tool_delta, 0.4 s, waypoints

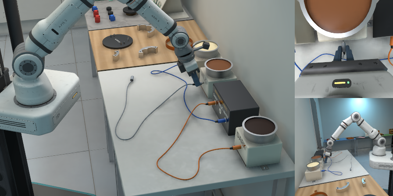R 170 1021 1724, 33 94 6, 19 0 -98, 13. Base. Camera 1074, -2 54 84, 100 3 0

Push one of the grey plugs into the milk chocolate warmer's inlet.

R512500504500500500487 B500500500
